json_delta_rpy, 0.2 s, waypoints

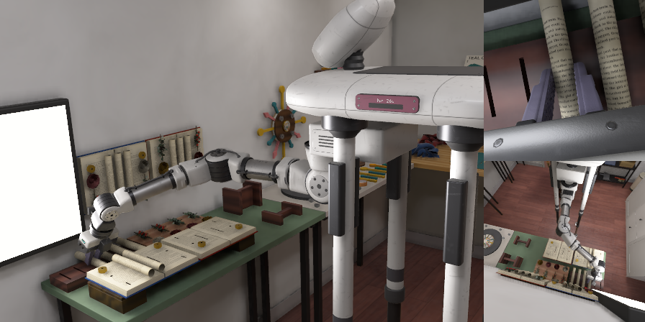R 886 349 50, 50 1 -86, 1 -100 -1, 23. Base. Camera -456 1153 723, 64 -73 -25, -76 -65 -5

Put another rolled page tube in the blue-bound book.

{"arm": {"position": {"x": 0.0, "y": 0.0, "z": 0.9}, "grip": 0.19}, "base": {"forward": -0.2, "left": -0.1, "turn_left": 0.0}}
